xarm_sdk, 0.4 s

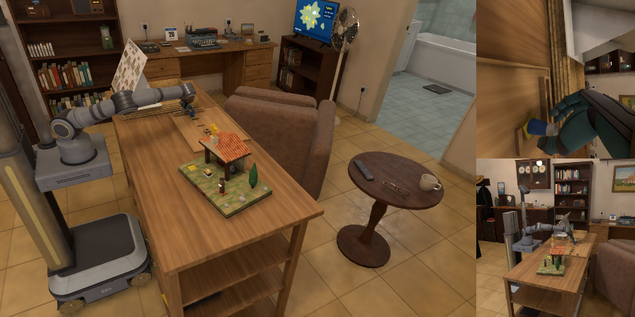R 625 138 56, 51 19 -84, -35 94 -1, 37, tips 12 15 104, 18 64 105, 3 64 105. Base. Camera 187 -1235 752, 39 72 -58, 89 -45 4
arm.set_servo_cartesian([625.0, 137.7, 56.5, -179.6, 33.0, -159.2])
arm.set_gripper_position(387)
arm.move_thumb(12.4, 14.6, 104.4)
arm.move_index(18.1, 63.6, 105.3)
arm.move_middle(3.5, 64.3, 105.5)
base.move(0.0, 0.0, 0.0)

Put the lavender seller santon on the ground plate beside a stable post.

arm.set_servo_cartesian([632.9, 141.3, 43.3, -179.6, 33.0, -159.2])
arm.set_gripper_position(390)
arm.move_thumb(12.5, 14.4, 104.4)
arm.move_middle(3.5, 64.5, 105.4)
